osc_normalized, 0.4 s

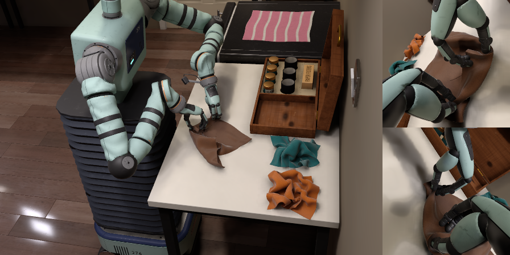R 322 -104 26, 1 0 -100, 95 31 1, 20, tips 13 23 105, 18 56 105, 3 56 105. L 373 -30 22, 0 0 -100, -58 82 0, 0, tips 14 -36 103, 18 -47 105, 3 -45 104. Base. Camera 714 -1374 1087, -24 74 -62, 97 23 -10

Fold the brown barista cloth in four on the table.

[0.048, 0.008, 0.155, 0.002, -0.007, 0.017, 0.49, 0.000, 0.000, 0.000, 0.000, 0.000, 0.000, 0.007, -0.001, 0.000, 0.001, -0.002, -0.001, 0.000, 0.000, 0.000, 1.00, 0.000, 0.000, 0.000, 0.000, 0.000, 0.000, 0.000, 0.000, 0.000, 0.000, 0.000, 0.000]
